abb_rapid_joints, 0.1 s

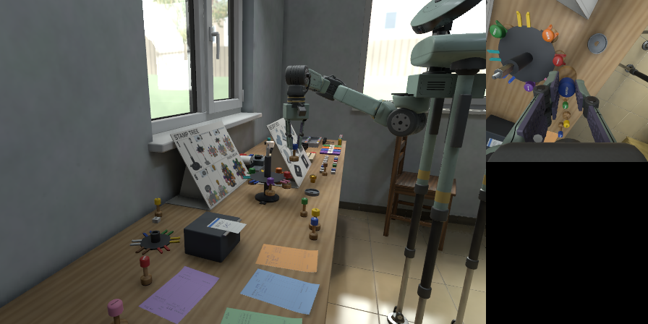R joints 31 108 -77 108 -68 96 -35, 625 200 220, -1 0 -100, -90 -43 1, 23. Torso joints 618. Base. Camera 460 1304 436, 31 -92 -25, -95 -32 0
MoveAbsJ [31.0,108.5,-77.5,108.1,-68.0,95.8,-35.1], vmax, fine, tool0;
g_MoveTo 22.7;
Set_torso [618.4];
Set_base [0.0,0.0,0.0];

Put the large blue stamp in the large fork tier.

MoveAbsJ [25.1,108.5,-80.0,100.9,-69.7,95.7,-36.9], vmax, fine, tool0;
g_MoveTo 0.4;
Set_base [0.0,0.1,0.0];
